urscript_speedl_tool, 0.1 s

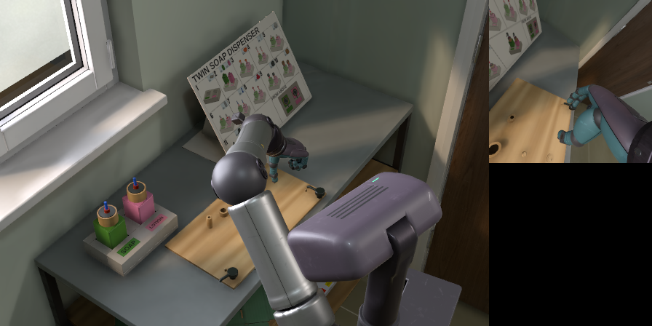R 94 1236 1340, -1 100 0, 75 0 66, 59, tips 15 10 124, 24 84 126, 6 84 125, -10 40 66, -22 40 59. Base. Camera 1354, -1 67 74, 100 1 0

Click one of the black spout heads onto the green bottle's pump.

speedl(in_tool([-0.072, 0.187, 0.058, 0.03, 0.02, 0.67]), a=5)
rq_move(99)
set_thumb([0.000, 0.000, 0.000])
set_index([0.000, 0.000, 0.000])
set_middle([0.000, 0.000, 0.000])
set_ring([0.000, 0.000, 0.000])
set_little([0.000, 0.000, 0.000])
set_base([0.000, 0.000, 0.00])
